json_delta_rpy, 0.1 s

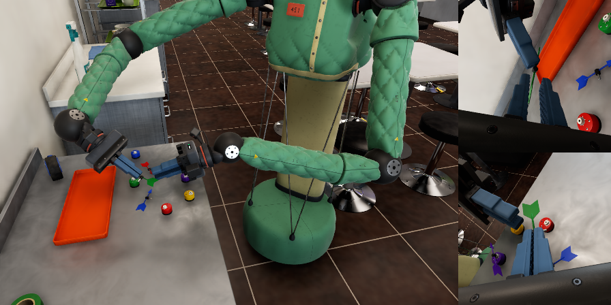R 837 -198 120, -18 81 -56, 95 0 -31, 1. L 805 -149 120, 71 -67 -23, -31 0 -95, 14. Camera 1257 354 639, -70 -43 -57, -52 85 0

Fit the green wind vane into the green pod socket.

{"right": {"grip": 0.00}, "left": {"position": {"x": 2.9, "y": -3.8, "z": -1.4}, "rotation": {"roll": 0.5, "pitch": 0.3, "yaw": 0.0}, "grip": 0.08}}
